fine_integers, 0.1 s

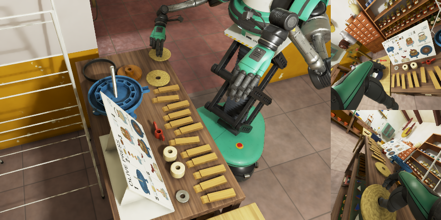R 310 -351 26, 28 21 -94, 75 57 35, 31, tips 15 24 124, 24 70 125, 6 69 125, -10 40 66, -21 39 60. L 555 265 374, 0 0 -100, -100 0 0, 96, tips 15 12 123, 21 -106 124, 4 -106 125, -13 -107 122, -28 -104 102. Base. Camera 1222 583 1018, -48 -47 -74, -71 70 2
31037,-35117,2644,13118,26372,4710,3067,1484,2365,12422,2359,6952,12540,646,6913,12531,-968,4027,6621,-2085,3905,5958,55485,26540,37406,22194,-22224,39,9600,1511,1201,12308,2107,-10566,12423,401,-10620,12530,-1250,-10690,12154,-2810,-10438,10221,0,0,0

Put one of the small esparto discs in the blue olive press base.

30694,-35303,4060,12916,25946,5658,3088,1485,2465,12422,2368,6937,12502,648,6882,12490,-972,4030,6631,-2143,3907,5957,55477,26548,37413,22195,-22224,40,9600,1511,1201,12308,2107,-10566,12423,401,-10620,12530,-1250,-10691,12154,-2810,-10438,10221,1,-1,0
